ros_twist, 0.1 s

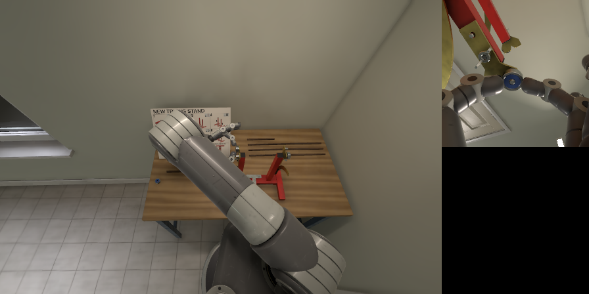R 455 208 302, 19 -98 -1, 85 16 50, 21, tips 0 -27 160, 30 95 176, 0 18 161, -30 94 176. Base. Camera 9 173 980, 54 12 -83, 22 -98 0

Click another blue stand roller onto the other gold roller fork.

twist: {linear: {x: 0.001, y: 0.005, z: -0.002}, angular: {x: 0.00, y: 0.00, z: 0.00}}
gripper: {position: 0.027}
thumb: {thumb_x: 0.000, thumb_y: -0.014, thumb_z: -0.001}
index: {index_x: 0.000, index_y: 0.000, index_z: 0.000}
middle: {middle_x: 0.000, middle_y: 0.019, middle_z: 0.000}
ring: {ring_x: 0.000, ring_y: 0.000, ring_z: 0.000}
cmd_vel: {linear: {x: 0.000, y: 0.000}, angular: {z: 0.00}}
